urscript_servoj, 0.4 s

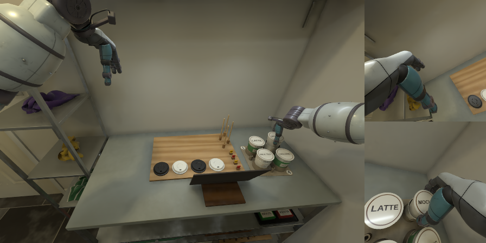R joints 106 67 -123 79 57 -44 71, 737 -669 144, -1 -3 -100, 80 -60 1, 78, tips 21 8 153, 34 108 154, 9 107 155. L joints 90 39 -46 100 56 -103 43, 744 196 562, 0 0 -100, -100 0 0, 119, tips 22 14 152, 30 -130 154, 6 -130 154. Torso joints 551. Base. Camera 141 -11 746, 81 -10 -59, -12 -99 0
servoj([1.8516, 1.1626, -2.1438, 1.3719, 0.9974, -0.7702, 1.2458]) # right
rq_move(87) # right
set_thumb([0.021, 0.008, 0.153]) # right
set_index([0.034, 0.108, 0.154]) # right
set_middle([0.009, 0.107, 0.155]) # right
servoj([1.5788, 0.6787, -0.8103, 1.7469, 0.9770, -1.8030, 0.7491]) # left
rq_move(0) # left
set_thumb([0.022, 0.014, 0.152]) # left
set_index([0.030, -0.130, 0.154]) # left
set_middle([0.006, -0.130, 0.154]) # left
set_torso([0.551])
set_base([0.000, 0.000, 0.0000])

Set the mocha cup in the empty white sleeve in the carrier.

servoj([1.8006, 1.1422, -2.1467, 1.3449, 0.9633, -0.7264, 1.2956]) # right
rq_move(118) # right
set_thumb([0.021, 0.018, 0.153]) # right
set_index([0.033, 0.101, 0.154]) # right
set_middle([0.009, 0.102, 0.154]) # right
servoj([1.5817, 0.6799, -0.8078, 1.7493, 0.9788, -1.8051, 0.7495]) # left
set_torso([0.550])
set_base([0.000, 0.000, 0.0001])
